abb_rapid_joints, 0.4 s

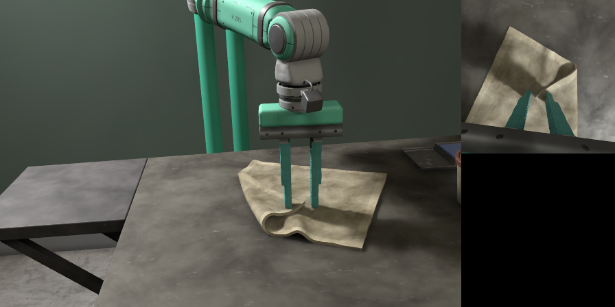R joints 110 79 -99 90 78 -81 32, 295 -571 19, 0 0 -100, -77 -64 0, 33. Camera 734 -1176 389, -66 66 -35, 73 68 -7
MoveAbsJ [110.4,78.7,-99.5,89.9,78.4,-80.7,31.6], vmax, fine, tool0;
g_MoveTo 32.6;

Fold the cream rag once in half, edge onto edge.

MoveAbsJ [110.6,78.5,-99.4,89.8,78.5,-80.5,31.3], vmax, fine, tool0;
g_MoveTo 0.0;
